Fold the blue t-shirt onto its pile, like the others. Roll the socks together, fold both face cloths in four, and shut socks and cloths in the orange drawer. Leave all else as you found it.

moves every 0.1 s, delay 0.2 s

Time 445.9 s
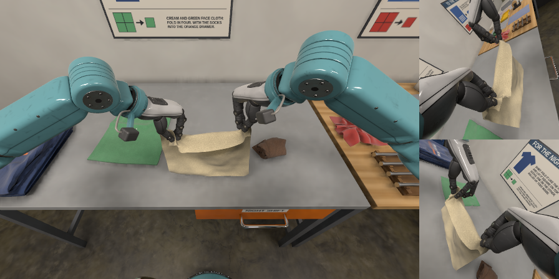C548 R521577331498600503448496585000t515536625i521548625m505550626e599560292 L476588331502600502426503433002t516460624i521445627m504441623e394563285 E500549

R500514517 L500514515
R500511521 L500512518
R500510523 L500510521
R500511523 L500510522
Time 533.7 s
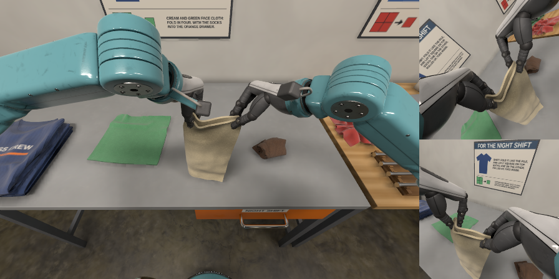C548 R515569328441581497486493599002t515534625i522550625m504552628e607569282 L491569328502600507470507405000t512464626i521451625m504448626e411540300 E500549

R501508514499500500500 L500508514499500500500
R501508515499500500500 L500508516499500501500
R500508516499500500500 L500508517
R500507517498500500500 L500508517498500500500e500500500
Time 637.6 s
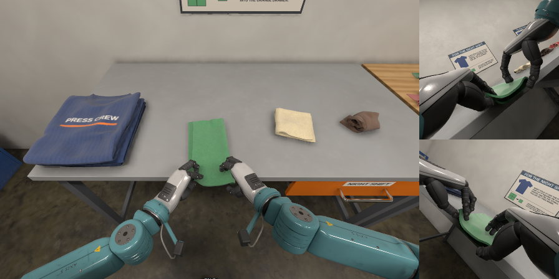C548 R513617315465584541473449582043t515518624i521576625m504575625e607592254 L491616315545567559479572434002t511458624i523447626m505434623e400601237 E500549

R500503501499500499500
R500503502498501499500
R501503503499501498500
R501503503m499501500
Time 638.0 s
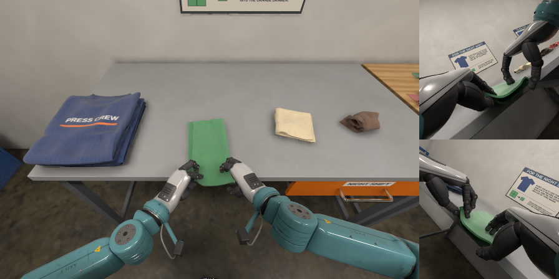C548 R513618315467586540473451583043t515518624i521576625m505575625e606592255 L491616315545567559479572434002t511458624i523447626m505434623e400601237 E500549

R500504500504500501500
R500505498509500503500e501506486 L500500499
R500506496513500504500e500508480
R500506496514500504500 L500500498
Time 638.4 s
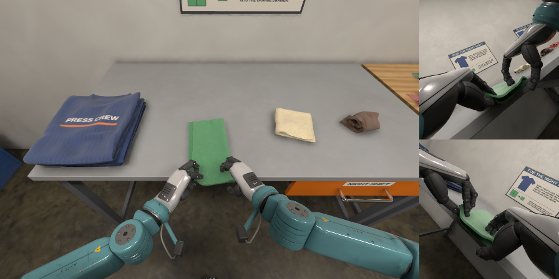C548 R514619316468585541473450582043t515518624i521576625m504576625e606593254 L491616315545567559479572434002t511458624i523447626m505434623e400601237 E500549

R500506496513500505500
R500506496513500505500 L500500498
R500506497514500505500m500498499
R499505498513500504500m501497499
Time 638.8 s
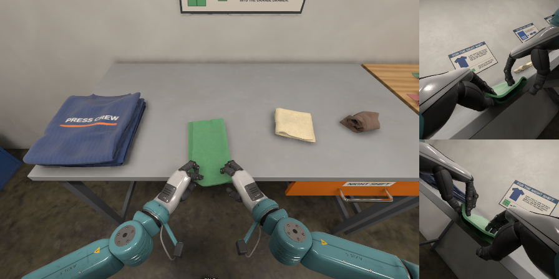C548 R514621315462572558478432570044t515518624i521576626m504577626e605597243 L491616315545567559479572434002t511458624i523447626m505434623e400601236 E500549

R499504498508500502500i500499500
R499502499503500501500m500497500
Rm500497500
Rm500496500
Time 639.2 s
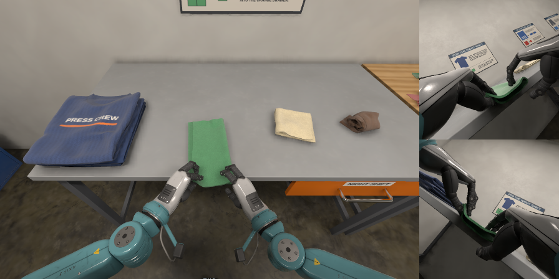C548 R513622315460561568481421559044t515518624i521576626m504577625e603599238 L491616314545567559479572434002t511458624i523447626m505434623e400601236 E500549

R500501500501500500500
R498500502505500502500
R497500505509500503500m500497499
R497499507509500503500
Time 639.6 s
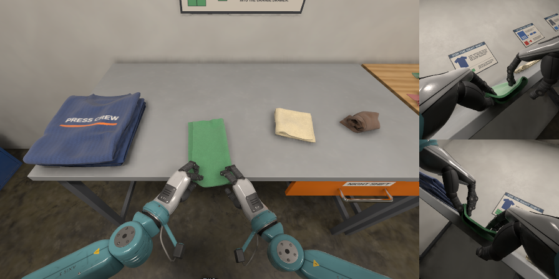C548 R513622315459559569482420557043t515518624i521576626m504576626e602600238 L491616314545567559479572434002t511458624i523447626m505434623e400601236 E500549

R498498507507499502500
hold
R500500501501500501500m500501501
Rm500502501
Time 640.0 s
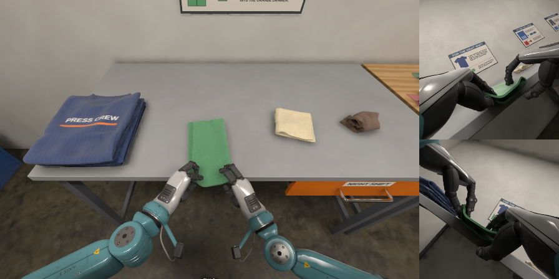C548 R512621318457549575484414548042t515518624i521575626m504573625e600601239 L491616314545567559479572434002t511458624i523447626m505434623e400601236 E500549

R500500500
Rt500502500i500497500m500498500
R501500501t500505500i500494500m500494500
R501500501499500499500
R500499501498500499500t500505500i500494500m500495500
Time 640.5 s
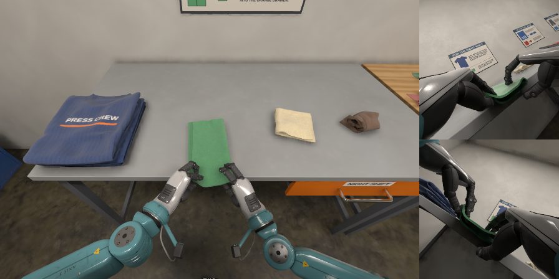C548 R512621318457549576485413547040t515519624i521573626m504573625e600601239 L491616314545567559479572434002t511458624i523447626m505434623e400601236 E500549

R500498499t500504500i500494500m500494500
R501497499498500499500t500504500i500494500m500494500
R501497499t500504500i500494500m500494500
R500497498t499505500i500493500m500493499
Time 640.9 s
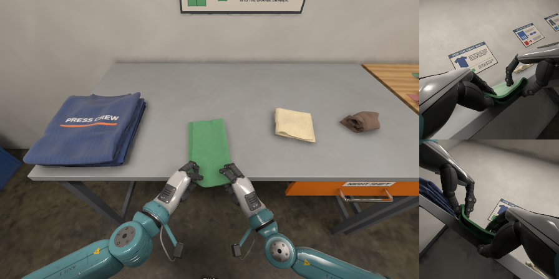C548 R512620318457551575484414549028t516524624i521566626m504567626e601601239 L491616314545567559479572434002t511458624i523447626m505434623e400601236 E500549

R500498498498500500500t499505500i500493499m500493499
R501497499497500500500t500505500i500492499m500493499
R501497499497500499500t500505500i500493499m500494499
R500497499497500498500t500505500i500494500m500494499
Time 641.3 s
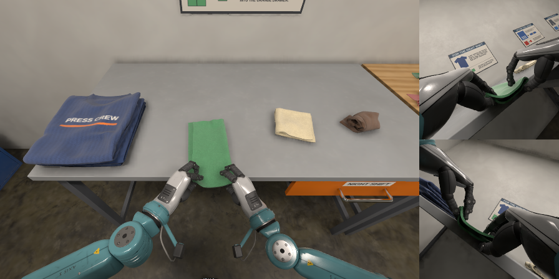C548 R512619317457553573484416551016t515530624i521559626m504561626e602600239 L491616314545567559479572434002t511458624i523447626m505434623e400601236 E500549

R500497499496500499500t500505500i500494500m500494499
R500497499495500499500t500506499i500493499m500494499
R500496499495500499500t500506499i500492498m500493499
R501496499496500498500t500507499i500496499m500493499
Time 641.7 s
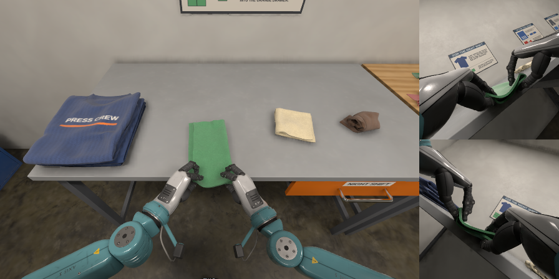C548 R513618317458558570482419556007t515534625i521555627m504557626e603600239 L491616314545567559479572434002t511458624i523447626m505434623e400601236 E500549

R501497499496500498500t500502499m500493499
R501498499496500499500t499504499i499495499m500496499
R500498500496500499500t501518494i498486495m501492496
R500499500497500499500t503533486i497478490m501488493
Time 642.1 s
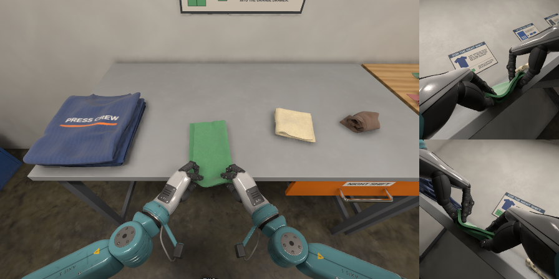C548 R513616316460563566480423561005t516533625i522553626m503553627e604599240 L491616314545567559479572434002t511458624i523447626m505434623e400601236 E500549

Rt505544477i496472484m502484490
Rt505542478m502485491
Ri496473485
Rt505541478
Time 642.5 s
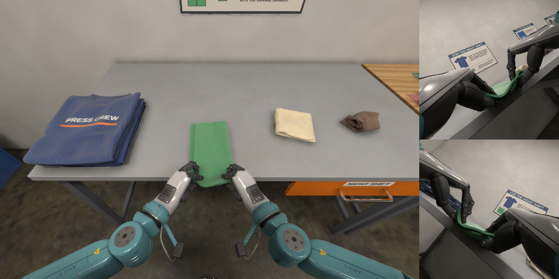C548 R513616316460565564479425563000t515535625i522550626m502551626e604598241 L491616314545567559479572434002t511458624i523447626m505434623e400601236 E500549

hold
R500498502499500500500 L499498502499500500500
R500494504496500500500 L499494504498501500500
R500489507493499500500 L499488506496501501500
R500484509491498500500 L499484509493501501500
R500481511490497499500 L499482511492501502500
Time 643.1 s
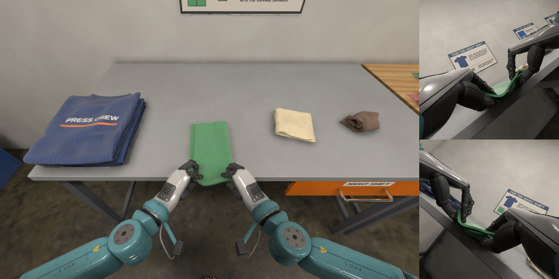C548 R513615317460567563480427565000t516536625i522551626m504551626e604598242 L491615315545568558479571433002t511458624i523447626m505434623e399600238 E500549

R500481513490497499500 L499483513491501502500
R500483514490498499500 L499483513491501502500
R500483514489500498500e502482532 L499483514490500503500
R499484515489501497500 L499484516490500503500
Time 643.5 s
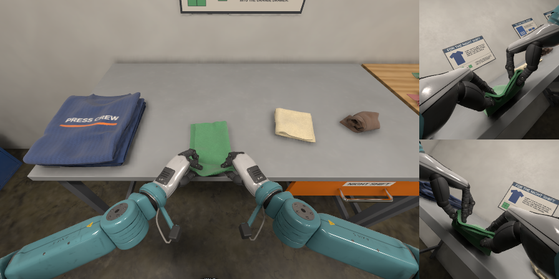C548 R512607322459576550476438575000t516536625i522551626m504551626e607591255 L491608320544576548476561425002t511458624i523447626m505434623e396594252 E500549

R499484516489500496500 L499485517490500503500
R499485517489500497500 L499485518489499504500
R499486517490501497500t505541478i496471484 L499486518489499504500e505480531
R499488519489501497500 L499487519489499504500e505479529
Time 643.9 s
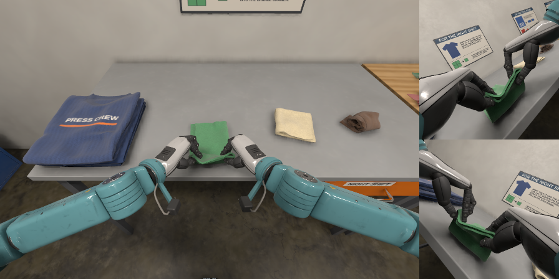C548 R512601328463585537474452583000t516536625i522551626m504551626e606583268 L491601326541584536474549417002t511458624i523447626m505434623e397587265 E500549

R499488520489501496500 L499488519489499503500e506480527
R499488520489501496500 L499489520489499504500e508481525
R499489520488501497500 L498490521489499504500
R499489521488501497500 L498490522488499504500
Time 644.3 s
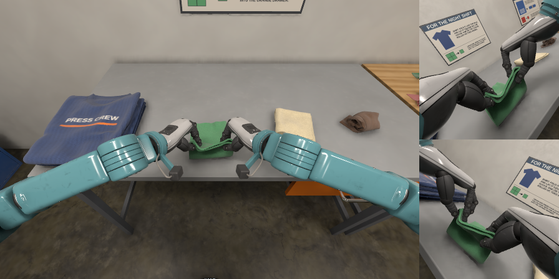C548 R511596335467591524473467590000t516535625i521551626m504551625e601576279 L490596333536591522473533410002t511458624i522448626m505434623e400579277 E500549

R499491521488501496500 L498492522488499503500
R499494522489501496500 L498494523489499503500
R499497522489501497500 L498497523489499504500
R499499522490501497500 L498500523490500504500
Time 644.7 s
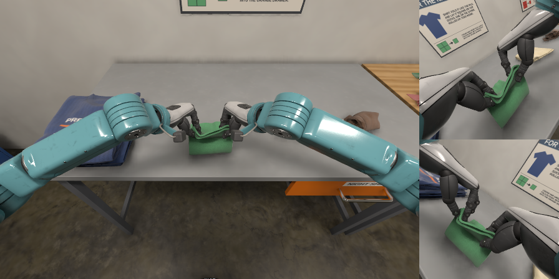C548 R511593342472595510473482594001t516535625i521551626m504551625e597571286 L490593341532594509473518405002t510458624i523448626m505434623e403573284 E500549

R499501523490500497500 L498502524490500503500
R499503523490500497500 L497503524490499503500
R500504523490501497500 L497504524491499503500
R500505522491501497500 L498505522491499503500
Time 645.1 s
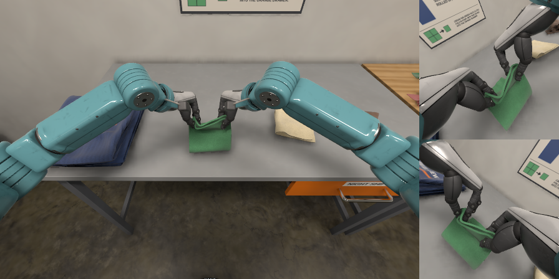C548 R510592351476597493472500596000t516535625i521551626m504550625e587564294 L489592350527596492472500404002t510458624i522448626m505434623e412567292 E500549

R500507521492500497500 L498507521492500503500
R500510519492500497500 L498510521492500503500
R500513518492501497500 L497513520492499503500
R501513517494501498500 L498514518494499503500
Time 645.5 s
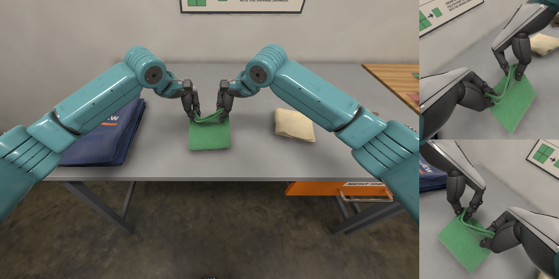C548 R509594359480596480472514595000t516535625i521550626m504550625e577560299 L489594359523595479472486405001t510458624i522449626m505434623e421562297 E500549

R501512512496501498500 L498513513496499502500
R502509508497501498500 L498509508497500502500
hold
L498503502
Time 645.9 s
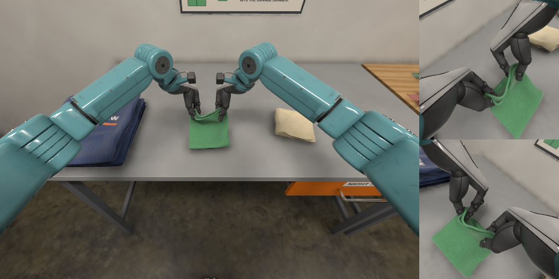C548 R509598364482594472473523594000t516535625i521550626m504550625e571559300 L488598364521593471473477406001t509458624i522449626m505434623e427560299 E500549

hold
hold
R502505503 L498506503
R502509505 L497509506
R502512507499500499500 L497512507499499501500
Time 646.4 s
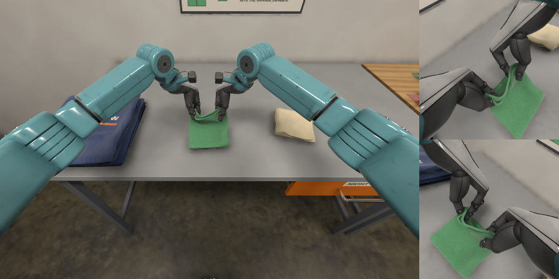C548 R509599365483594471473524593000t516535625i521550626m504550625e569558301 L488599365520593470473476407001t509458624i522449626m505434623e429560300 E500549

R501514508 L497514508
R502515507 L498516507
R502517505 L498517506
R502517504 L498517504
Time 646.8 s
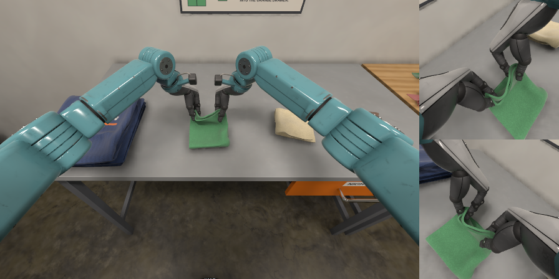C548 R508603368483594470473525593000t516535625i521550626m504550625e565559301 L488603368520593469473475407001t509458624i522449626m505434623e432560300 E500549

R502516503 L498517504501500500500
R502514502501500500500 L498515502
R502511501 L497512501501499501500
R503508501
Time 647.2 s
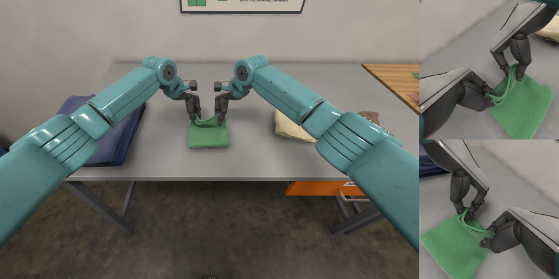C548 R508609369483594470473525593000t516535625i521550626m504550625e564561301 L488609369521593469473475407001t509458624i522449626m505434623e434562300 E500549

L498505501
hold
hold
R503504500503501500500 L498504500503500501500
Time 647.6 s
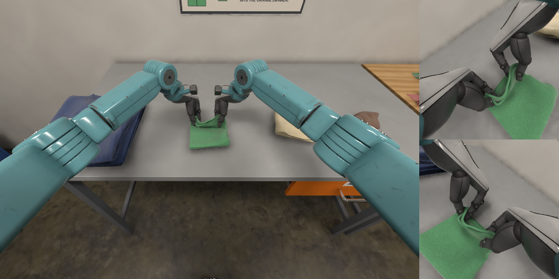C548 R508610370482594471473524593000t516535625i521550626m504550625e564561300 L488611370521593470473475407001t509458623i522449626m505434623e434562299 E500549

R503505499506501500500e515506497 L497505500506500501500
R503507499508500500500e518509496 L497506499509500500500
R503508499509500500500e519512494 L497507499511500500500e480511493
R503509498510500501500 L497508499511500501500
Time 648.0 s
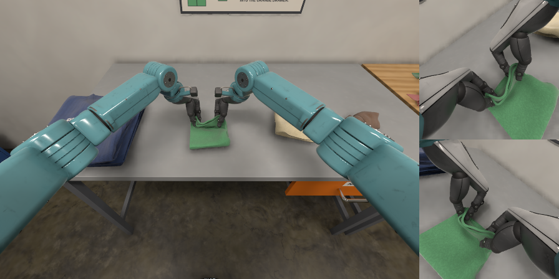C548 R508611370482595476473518595000t516535625i521550626m504550625e568563299 L488611370520595475473481406001t509458623i522449626m505434623e430565298 E500549

R503505499511500501500 L497506499511500501500
R503506498509500501500 L497507498509500500500
R503505499506500501500 L497507499507500500500
hold
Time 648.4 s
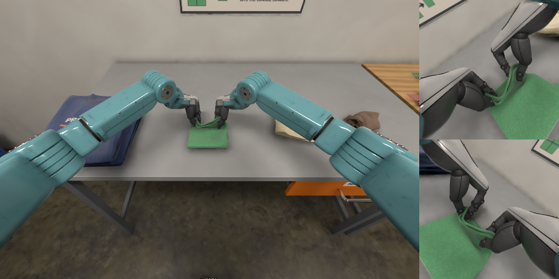C548 R508612370480598490472504596000t516535625i521550626m504550625e575568297 L488612370521597490473496404001t509458623i522449626m505434623e423569295 E500549

R503503501501501500500
hold
hold
hold
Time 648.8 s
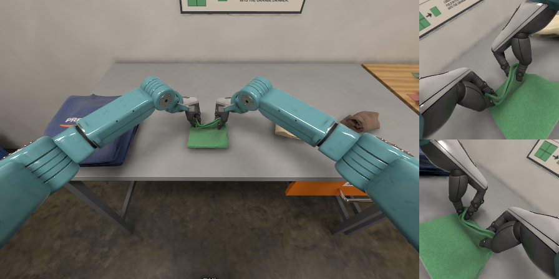C548 R509613369479598494472500596000t516535625i521550626m504550625e576569296 L488612369521598494472500404001t509458623i522449626m505434623e422570295 E500549

R503504501501500499500t504541479i496473485 L498506502501500501500t511463480i495528485
R502504502503500500500t502527488i498485493m501498497 L498506502502500501500t509477489i497516492m499501499
R502503503503501500500t499498498i500512501m500517500 L498506502503499500500t506506499i499490500m499492501
R502503503503501500500t499479499i500527500m500530501 L498506503503499500500t506528501i500474500m499486502
R501503503503500500500t498474499i500529499m500526500 L498505504503499500500t507532501i499470500m500486502
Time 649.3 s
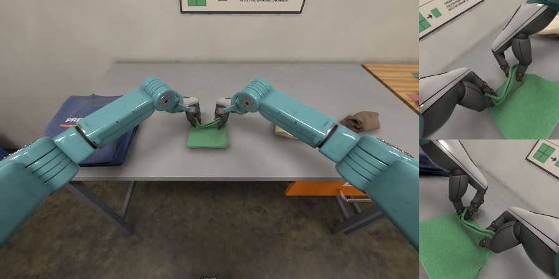C548 R509613370479598496472497596002t517535625i523551626m504552625e576569296 L488612370521598496472502404003t509458623i522449626m504432623e422570294 E500549

R500502503503500501500t498473500i498523499m500517500 L500503503503500500500t505530500i499474499m500492501
R499501502503500501500t498481499i499509499 L501501502503500499500t503520498i499489499
R499501502503500501500t498487499m500502500 L501501502503500499500t502513498i500498500
R499501503503500501500 L501501503503500499500t500506499
